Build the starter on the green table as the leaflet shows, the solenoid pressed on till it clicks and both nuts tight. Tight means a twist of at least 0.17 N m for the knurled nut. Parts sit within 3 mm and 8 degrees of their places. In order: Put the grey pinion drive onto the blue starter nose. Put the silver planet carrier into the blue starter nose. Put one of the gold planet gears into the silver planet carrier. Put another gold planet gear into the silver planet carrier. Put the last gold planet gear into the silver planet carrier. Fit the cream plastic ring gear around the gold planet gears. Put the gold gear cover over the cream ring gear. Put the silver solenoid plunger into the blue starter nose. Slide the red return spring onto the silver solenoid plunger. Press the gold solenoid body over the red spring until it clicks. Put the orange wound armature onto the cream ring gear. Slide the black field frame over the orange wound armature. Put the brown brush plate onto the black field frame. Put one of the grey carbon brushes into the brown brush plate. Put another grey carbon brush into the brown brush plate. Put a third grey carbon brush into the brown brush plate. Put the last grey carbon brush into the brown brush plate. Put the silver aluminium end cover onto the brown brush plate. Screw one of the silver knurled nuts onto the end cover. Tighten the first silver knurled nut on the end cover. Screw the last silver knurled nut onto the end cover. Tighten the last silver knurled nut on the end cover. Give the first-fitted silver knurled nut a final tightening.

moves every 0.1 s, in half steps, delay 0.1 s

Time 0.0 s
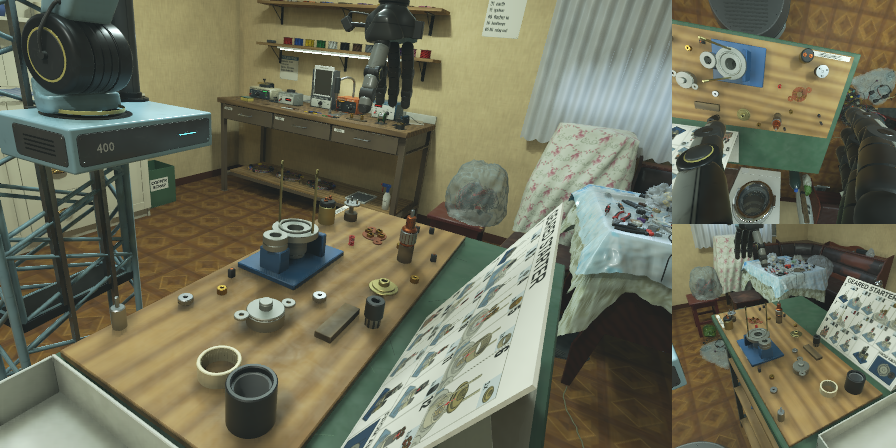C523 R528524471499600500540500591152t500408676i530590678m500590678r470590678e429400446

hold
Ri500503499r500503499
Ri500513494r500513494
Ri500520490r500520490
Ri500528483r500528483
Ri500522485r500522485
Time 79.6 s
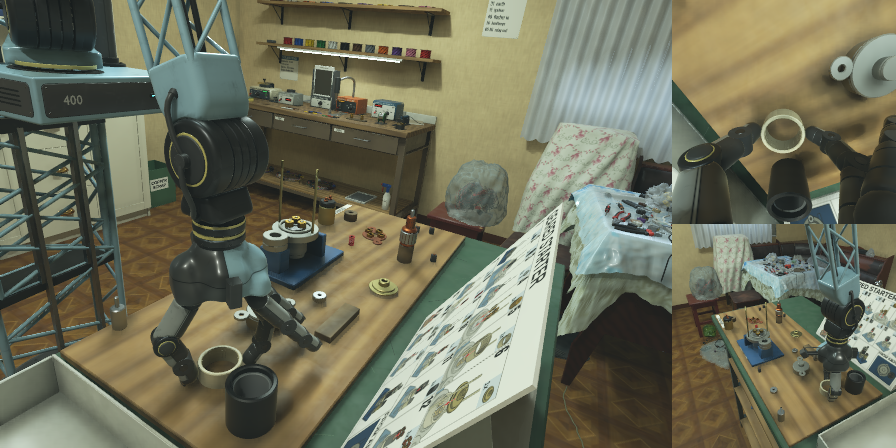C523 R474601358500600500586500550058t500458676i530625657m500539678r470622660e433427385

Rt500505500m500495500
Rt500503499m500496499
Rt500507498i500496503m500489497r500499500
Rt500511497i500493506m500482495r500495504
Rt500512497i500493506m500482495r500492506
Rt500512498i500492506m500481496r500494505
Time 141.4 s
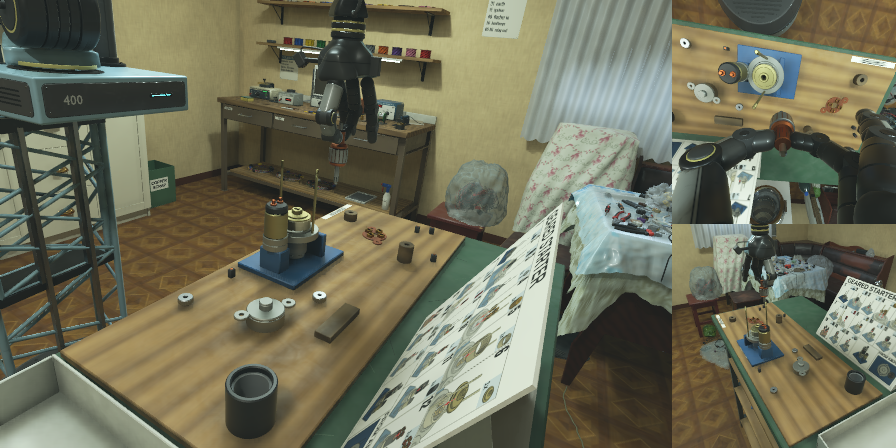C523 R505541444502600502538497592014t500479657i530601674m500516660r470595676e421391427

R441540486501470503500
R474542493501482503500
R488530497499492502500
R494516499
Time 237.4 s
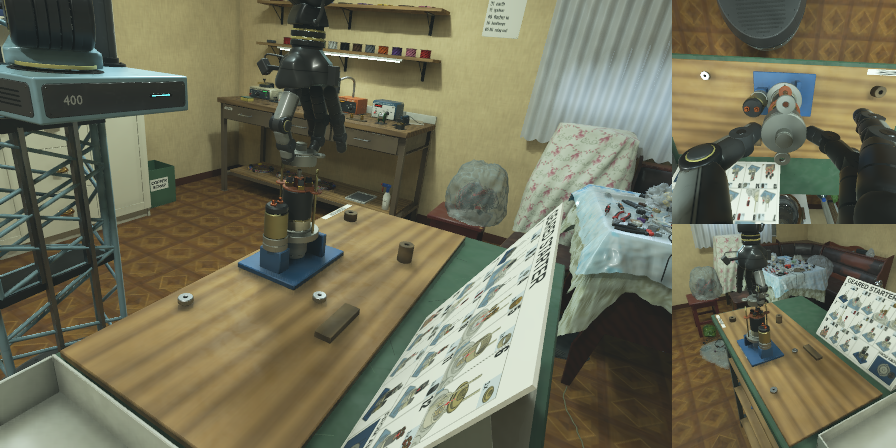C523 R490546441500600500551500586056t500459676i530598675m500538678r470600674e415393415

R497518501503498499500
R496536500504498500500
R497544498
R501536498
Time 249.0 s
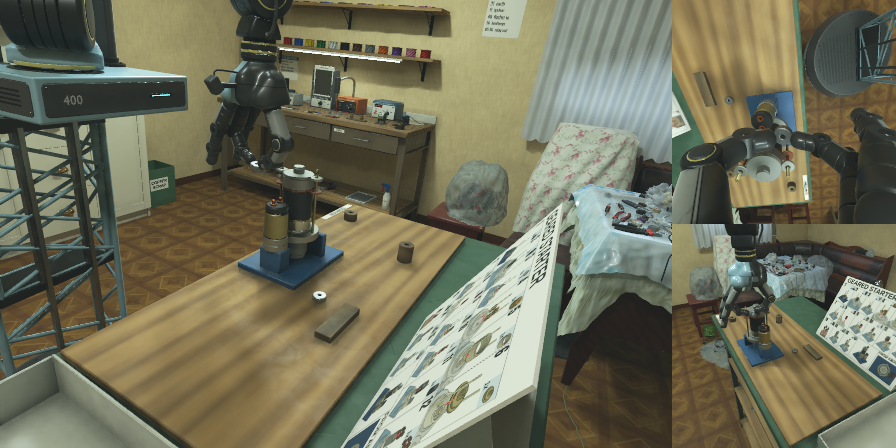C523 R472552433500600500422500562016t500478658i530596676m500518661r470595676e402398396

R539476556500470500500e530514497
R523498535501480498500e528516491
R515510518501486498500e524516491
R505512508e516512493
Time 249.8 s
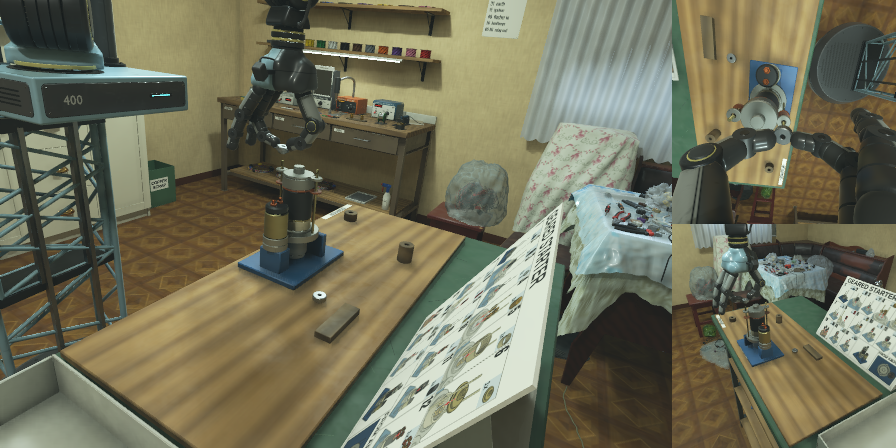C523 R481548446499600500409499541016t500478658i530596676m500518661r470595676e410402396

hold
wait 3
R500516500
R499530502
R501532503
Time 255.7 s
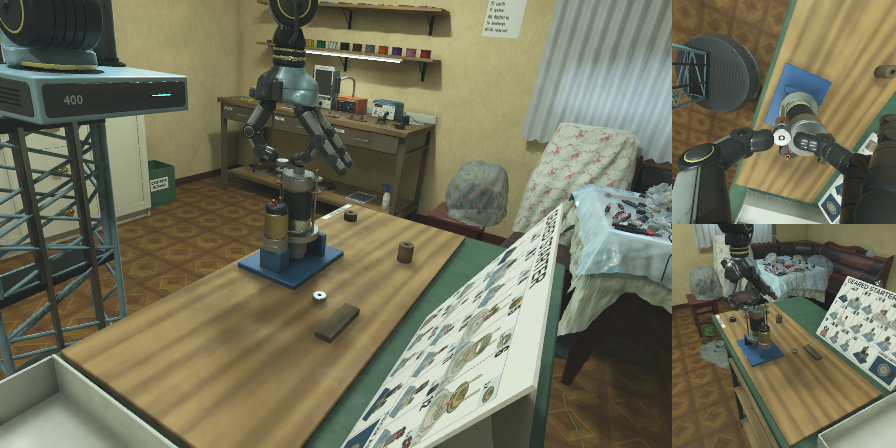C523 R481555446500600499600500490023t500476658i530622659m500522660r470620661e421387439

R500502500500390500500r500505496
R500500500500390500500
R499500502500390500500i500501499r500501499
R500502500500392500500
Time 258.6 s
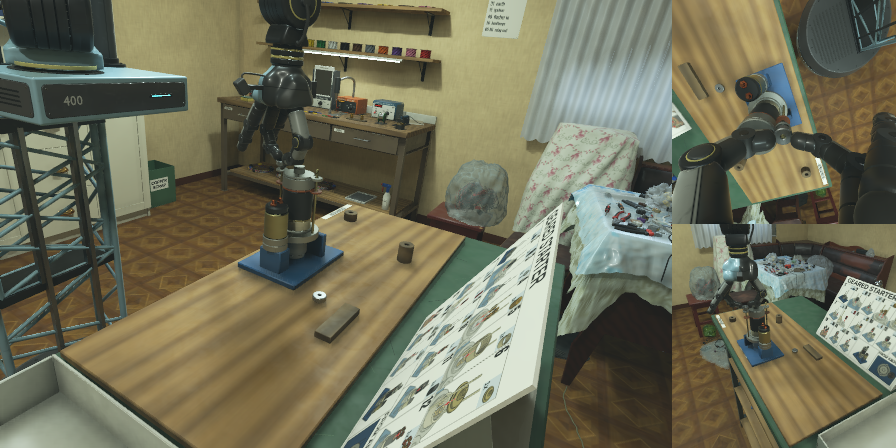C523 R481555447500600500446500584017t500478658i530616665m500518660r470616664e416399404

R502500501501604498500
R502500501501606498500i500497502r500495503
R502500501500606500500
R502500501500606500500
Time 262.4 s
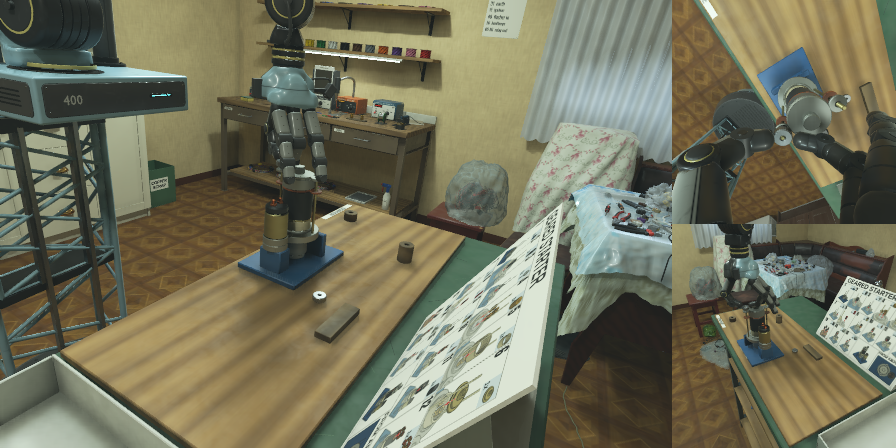C523 R481555446500600500555500416022t500476658i530614666m500521660r470611667e421386447

R500500500500390500500i500506495r500508494
R500500500500390500500r500506495e495508450
R500502500501390503500
R500500500499392502500i500501499
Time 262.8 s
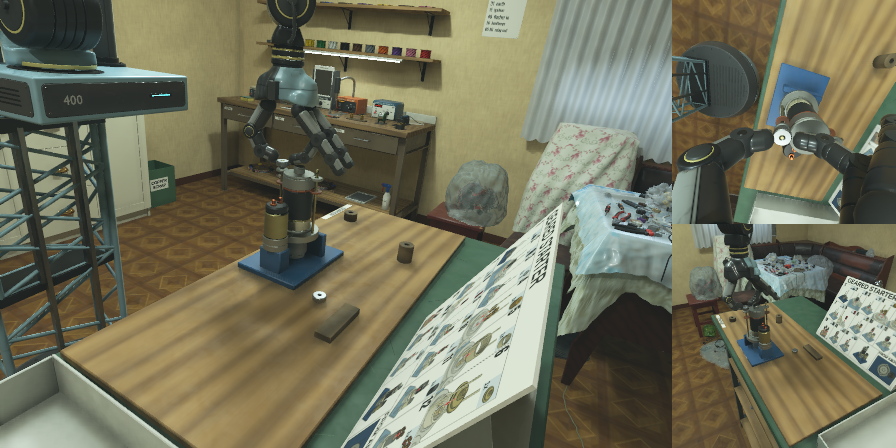C523 R481555446500600500600500491022t500476658i530623658m500521660r470623659e420388435

R499500502500392500500t500501500i500501499r500501499
R498500503500390500500
R500502500500390500500t500501499e493518442
R500502500500390500500
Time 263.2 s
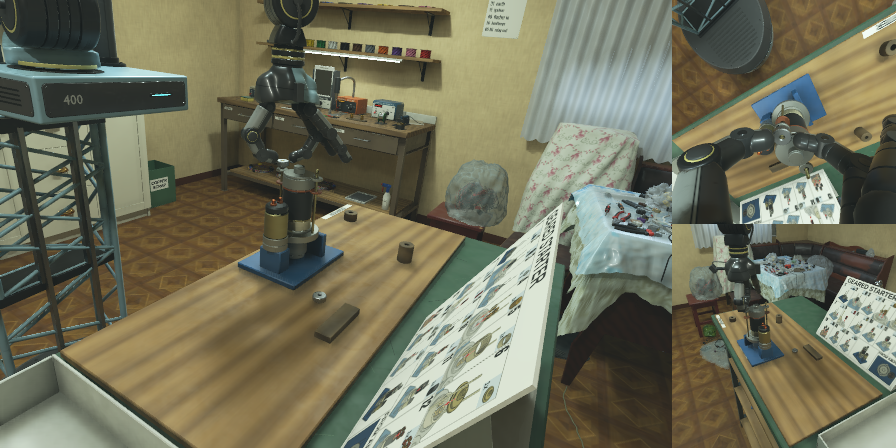C523 R481555447500600500583500556022t500476658i530624658m500521660r470624658e419389429

R500500500500392500500
R497500501499394502500
R497502501499396502500
R498502499500396500500
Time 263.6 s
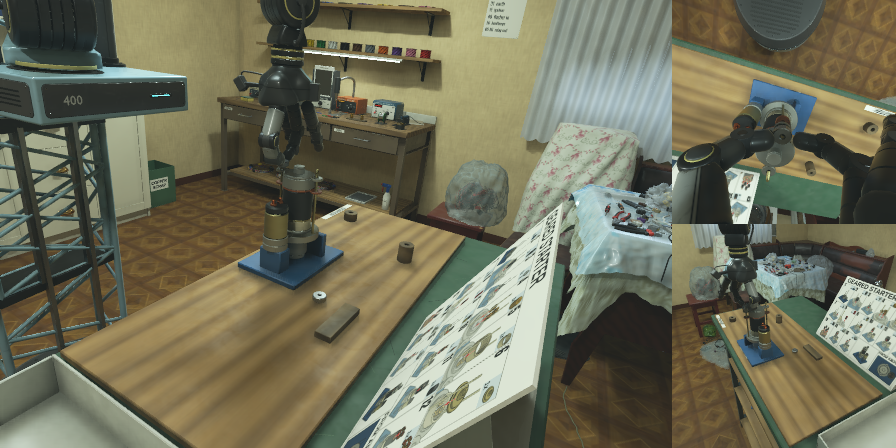C523 R481555447500600500519500598021t500476658i530624657m500521660r470624657e417393417

R498500499500398500500e494530436
R498500499500398500500
R498502499499400502500
R498502499499400502500
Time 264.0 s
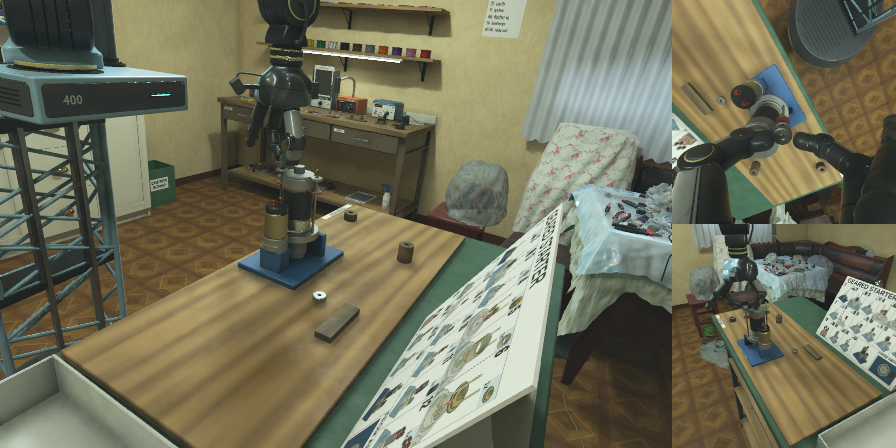C523 R481555447500600500448500585021t500476657i530624657m500521660r470624657e416399405

R500500500500412500500r500501499
R501500498500448500500t500500501
hold
R499500502500500500500t500499501
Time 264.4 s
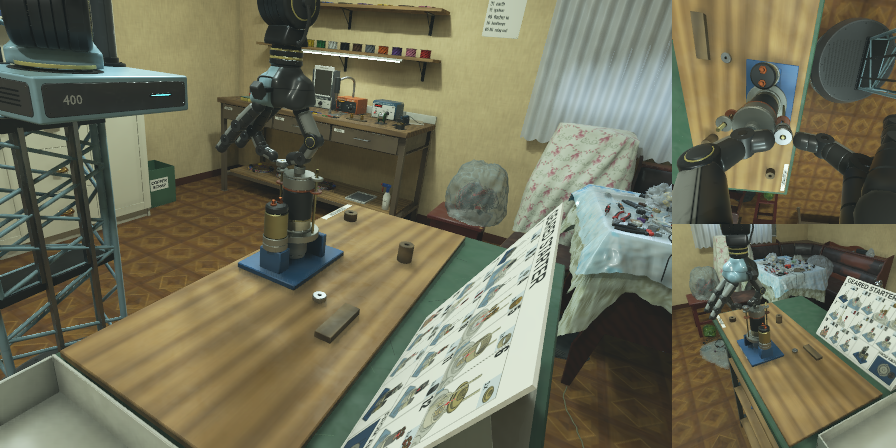C523 R480555446500600500409500542021t500477657i530624657m500521660r470624657e415405395

hold
Rt500502500m500498500
Rt500505500m500496500
hold
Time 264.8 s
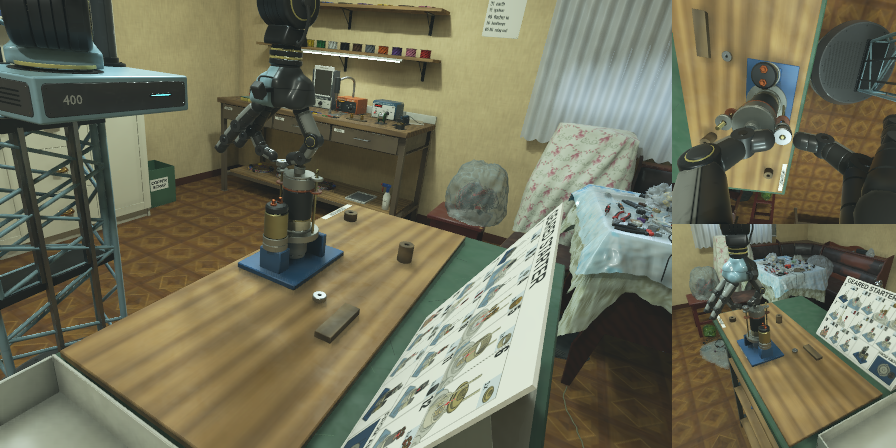C523 R480555446500600500409500541021t500477658i530624657m500521660r470625657e415404396

R500502500t500499500m500496500
Rt500500499m500499499r500499501
Rt500502498i500497503m500496498r500496503
R500502500500512500500i500493506r500493506
R500500500500548500500t500503499r500492506
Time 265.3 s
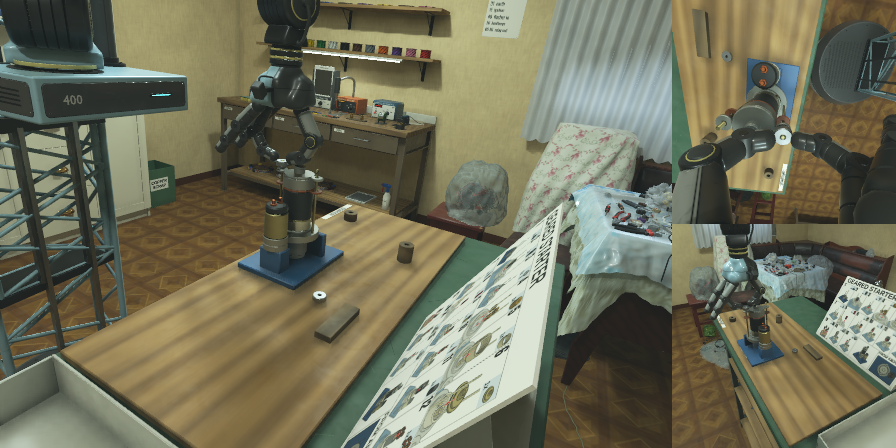C523 R481555446500600500409500541017t500478658i530624658m500518659r470624658e415405396

R501500503500582500500i500494505r500493505e505474543
R501500503502598501500i500494504r500493505
R502500501502602501500t500504499i500495504m500496499r500495504
R502502501500604500500i500494504m500495498r500495504
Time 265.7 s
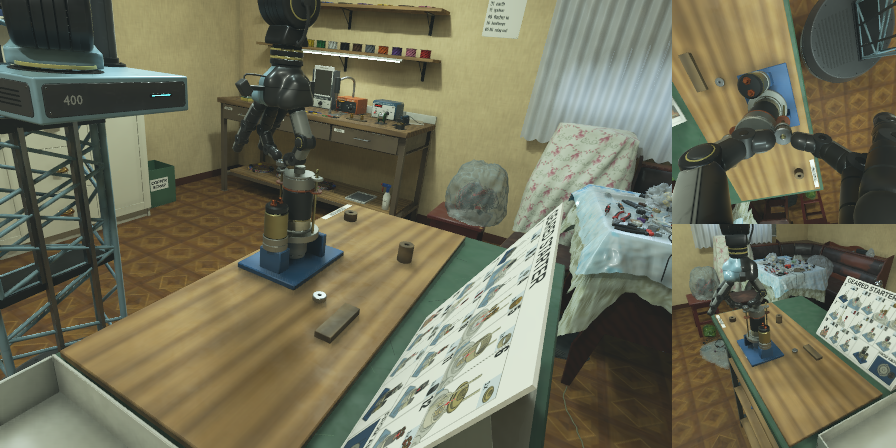C523 R481555447500600500439500579017t500478658i530616664m500518659r470615664e416400403

R502500501500604500500t500504498i500493505m500494497r500493505
R502500501501604498500t500505498m500493497r500492505
R502502501500606500500i500493504r500492505
R502500501500606500500i500495503r500492505
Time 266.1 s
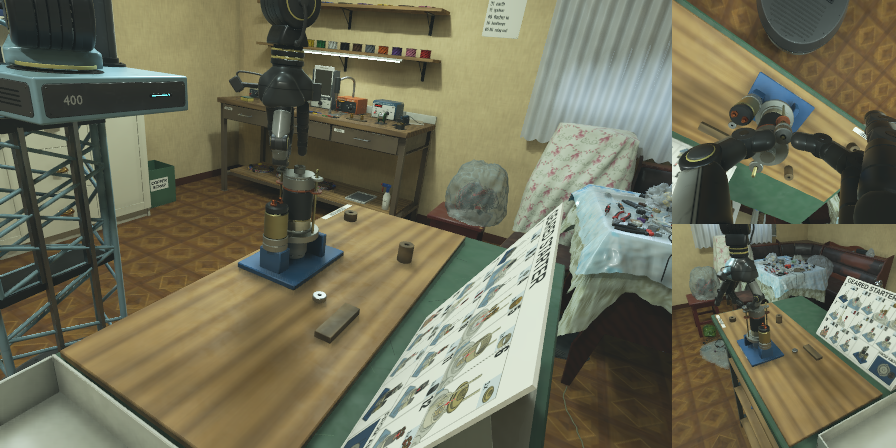C523 R481555447500600500509500600017t500478658i530608670m500518659r470607670e417394415

R502500501500608500500i500495503r500492504
R502500501500608500500i500495503e507486546
R502500501500610500500
R503500499501610498500i500498501r500497501
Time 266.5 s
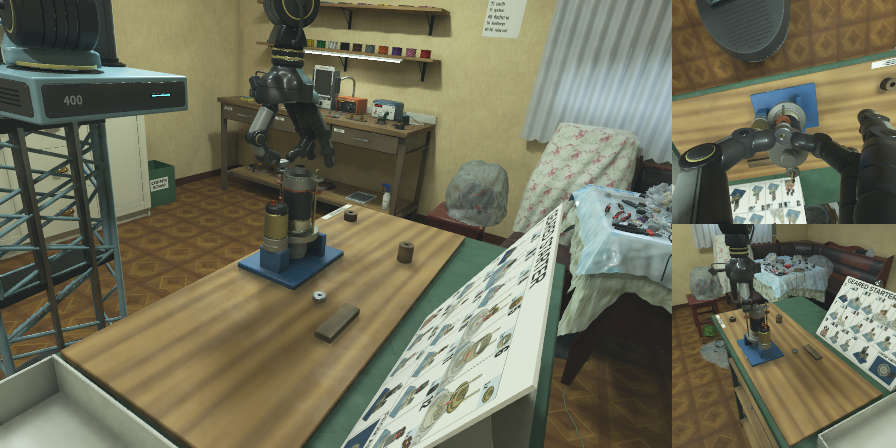C523 R481555446499600500576500565017t500478658i530602673m500518659r470598675e419390427

R503500499501610498500
R501500498500610500500
R501500498500610500500i500499500
R500500500500610500500
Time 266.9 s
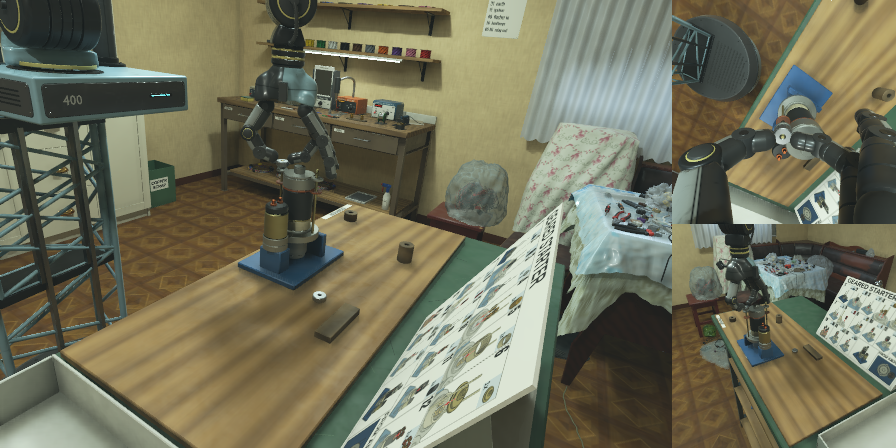C523 R481555446500600500600501492017t500478658i530600674m500518660r470595676e420388436

R500500500500610500500i500498501
R500500500500610500500t500506497i500497501
R500500500498610499500e505496538
R500500500498610499500
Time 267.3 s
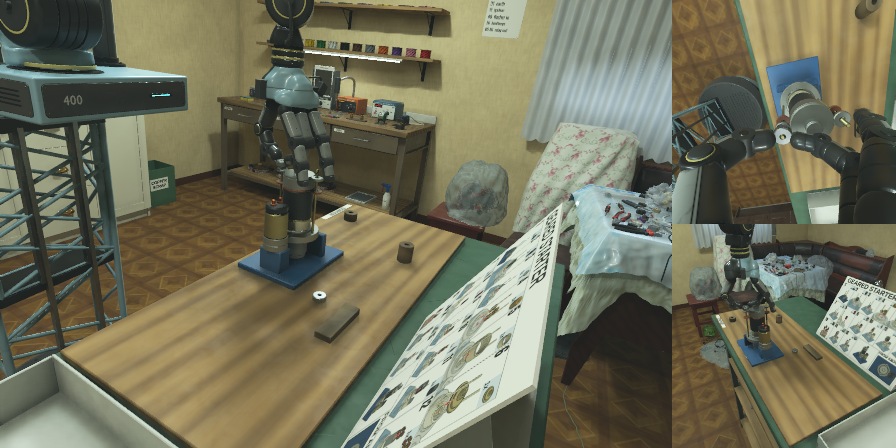C523 R481555446500600501564501423017t500478658i530598675m500518660r470595676e421387445

R500500500500610500500i500498501
R500500500500610500500
R500500500500610500500
R500500500500610500500
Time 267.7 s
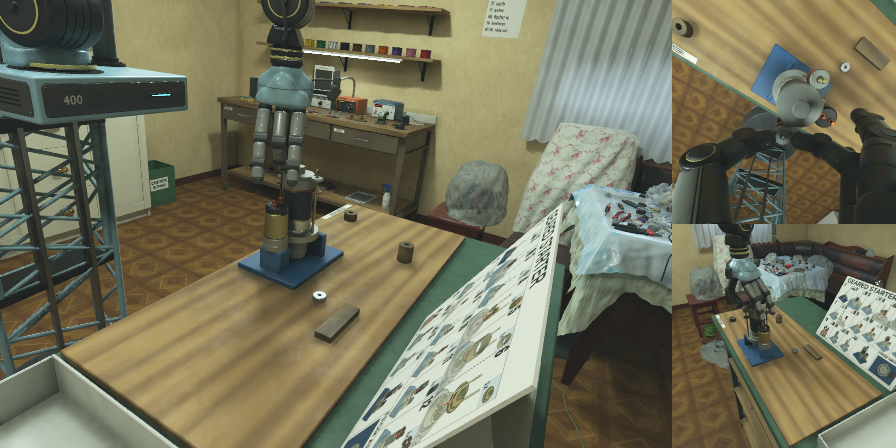C523 R481555446500600500490500401017t500478658i530595676m500518660r470595676e422386453

R500500500500590500500
R500500500500548500500
R500500500500514500500
hold
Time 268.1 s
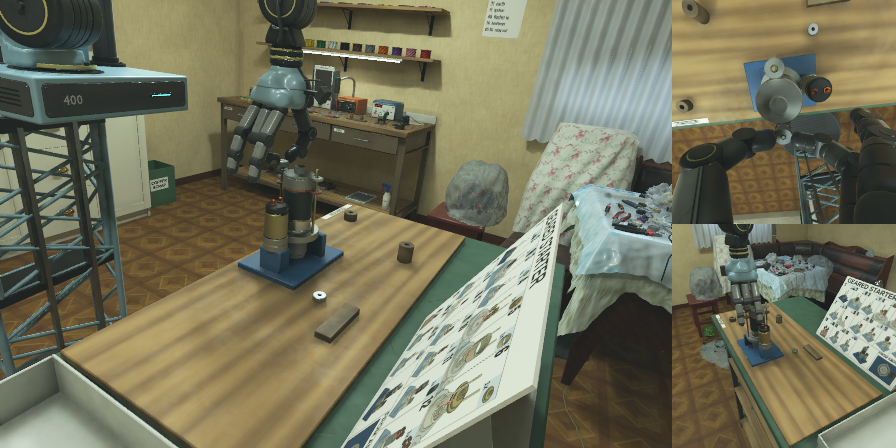C523 R481555446500600500434500425017t500478658i530595677m500518660r470595676e423386459

hold
Rt500503498m500496498
R500498500t500501500m500499500
R500500500t500499500m500501500
R500502500500494500500
R501502498500456500500t500498500m500502500
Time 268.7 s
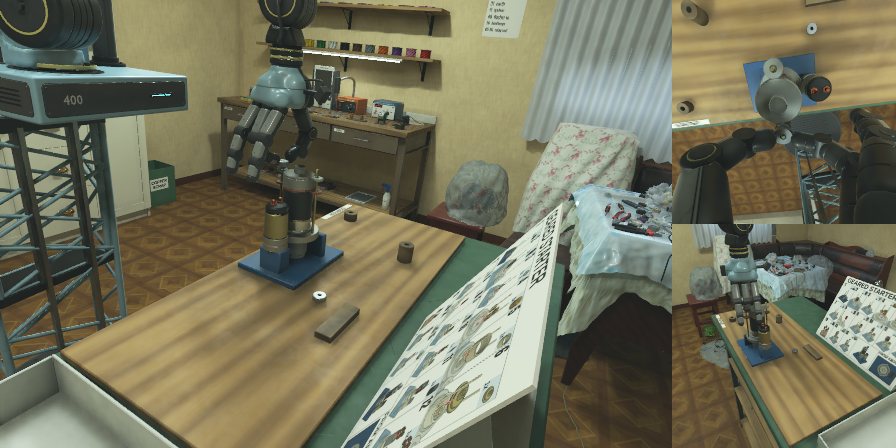C523 R481555446500600500435500424017t500478658i530595677m500519660r470595676e423386459

R501502498500416500500t500498500m500502500
R501500498500394500500t500498500m500502500
R500500500499388502500i500514493r500513493e494502456
R502500501499388502500i500515492r500514493
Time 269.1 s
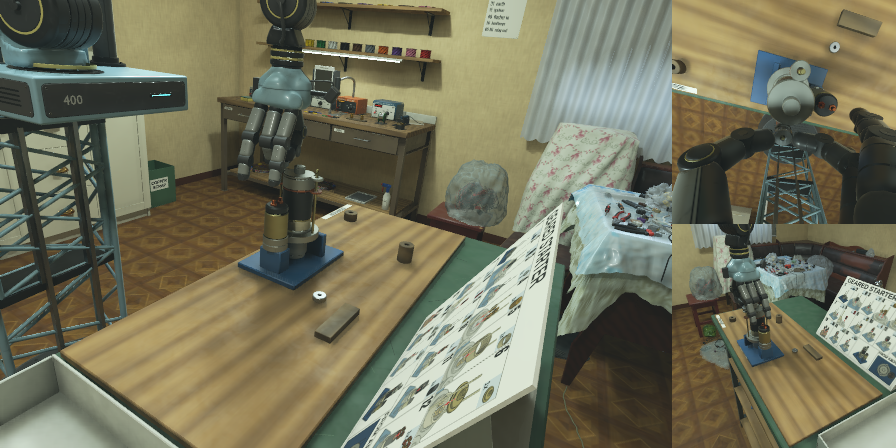C523 R481555446500600500478500402021t500476658i530595677m500521660r470595676e423386455

R501500498500390500500i500517490r500520488
R503500499500390500500i500514490r500516489
R500500500500390500500i500514490r500513490
R502500501500390500500r500508494
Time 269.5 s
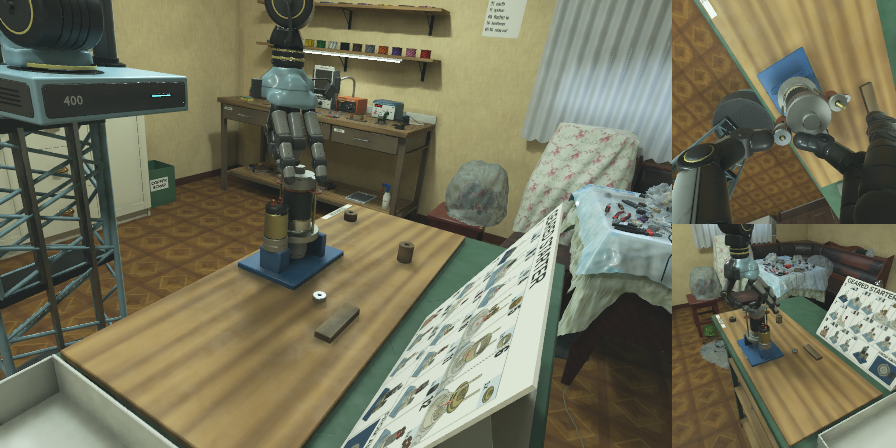C523 R481555446500600499555500416022t500476658i530613666m500521660r470615665e421387446

R500500500502390501500i500506495r500505496
R499502502502390501500t500501500m500501501e496508449
R499502502500390500500
R499500502500390500500i500501499
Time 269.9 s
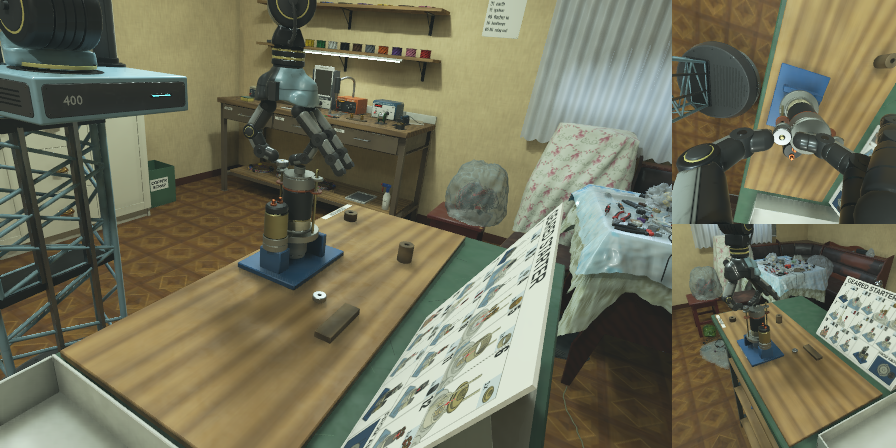C523 R481555446500600500598500481022t500476658i530623659m500521660r470623658e420388438

R499500502499390502500
R500500500499392502500e495514446
R500500500500392500500
R500500500500392500500
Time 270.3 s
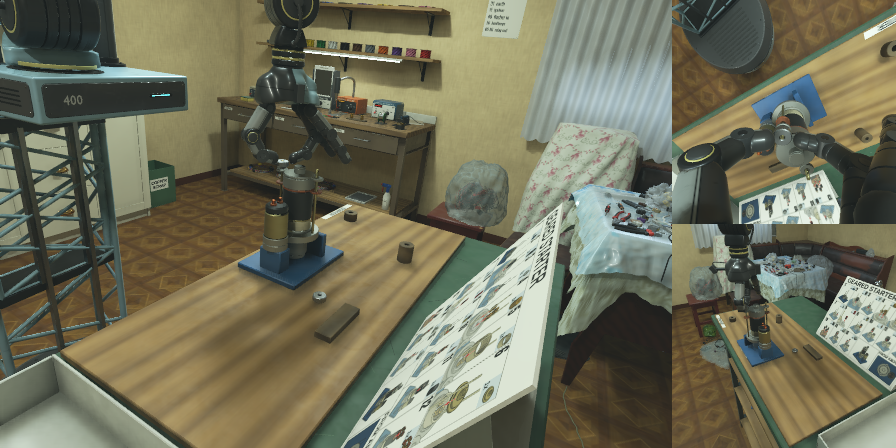C523 R481555447499600500583501556022t500476658i530623658m500522660r470623658e419390428

R500502500500392500500
R499502502500394500500i500501499r500501499
R498500499500394500500
R498502499499396502500e494530436
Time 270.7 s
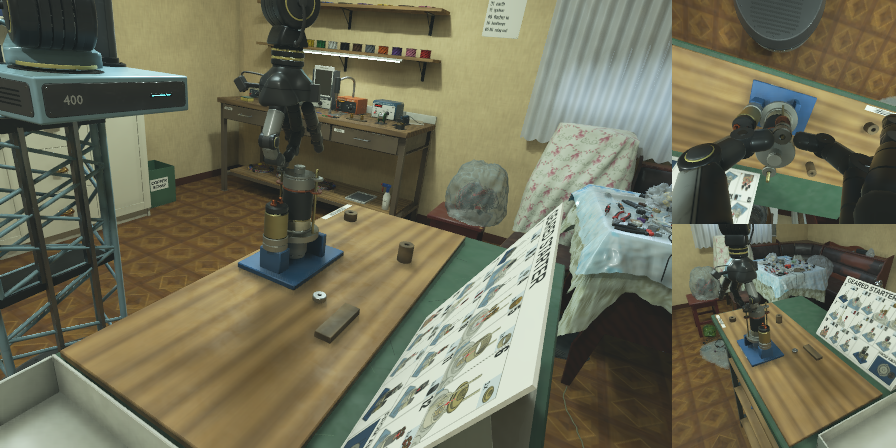C523 R481555447500600500520500598022t500476658i530624658m500522660r470624658e418393417

R498502499499398502500
R498502499500400500500
R498500499500400500500
R500500500500400500500
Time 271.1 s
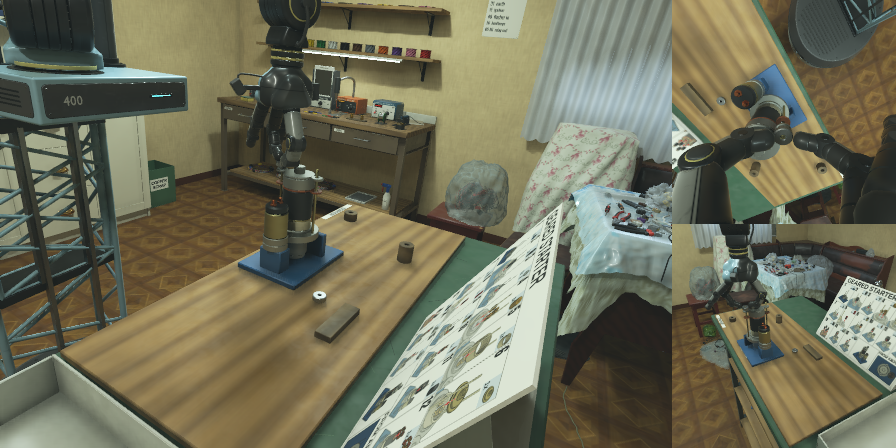C523 R481555447500600500448500585022t500476658i530624657m500522660r470624657e416399405

R500500500500412500500
R500502500500448500500t500499500
R500502500500482500500
hold
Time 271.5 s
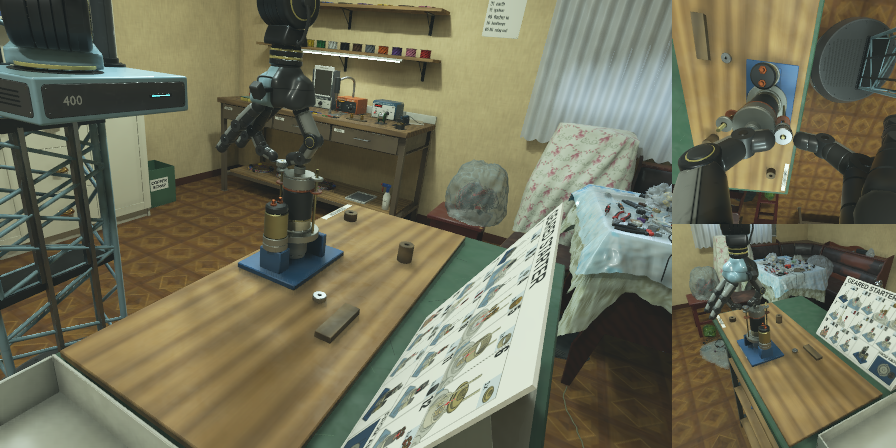C523 R481555446500600500409500541021t500477657i530624657m500522660r470624657e415405395

R500502500
Rt500501501m500497500
Rt500504501m500495500
Rm500495500
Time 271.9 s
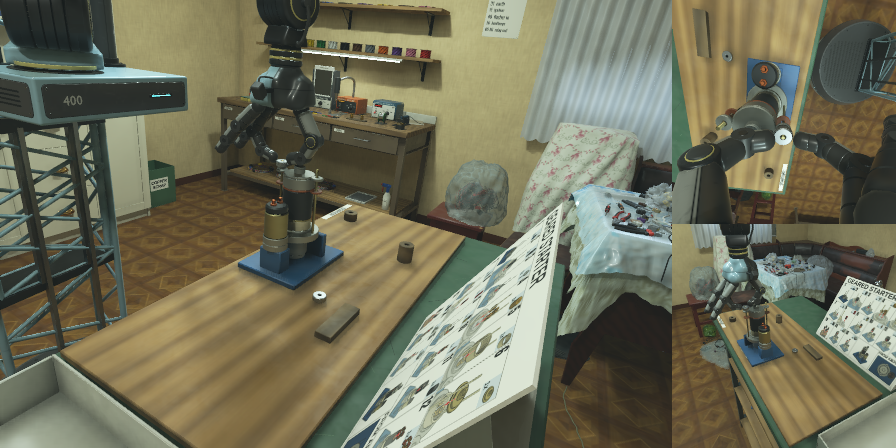C523 R481555446501600500409501541021t500477657i530624657m500521660r470624657e415405395

R500502500501500503500t500499500m500499499
Rt500501499i500498502m500496498r500498502
Rt500503498i500493506m500493496r500494505
R497502501500512500500t500504498m500492496r500493506
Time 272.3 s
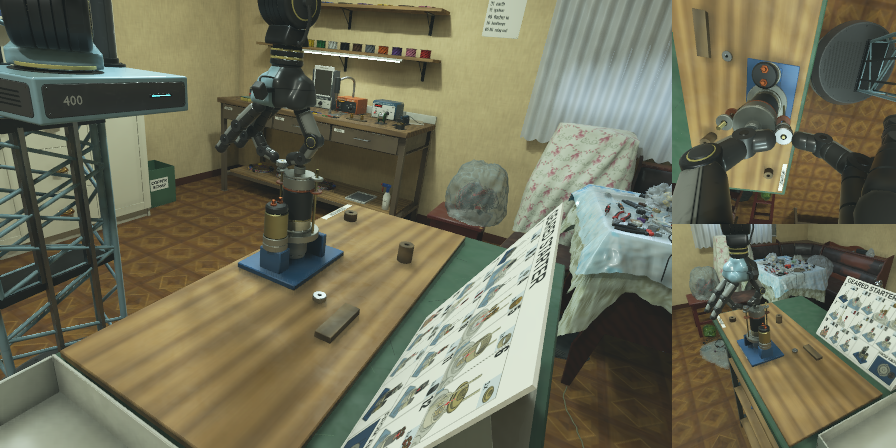C523 R481555446500600500409500541018t500478658i530624657m500519660r470624657e415405395

R499502502500548500500i500492506r500492506e505484522
R499502502500584500500t500505498i500492506r500492506
R502502501502600501500i500492506m500493497r500492506
R502502501502602501500i500492505r500492505
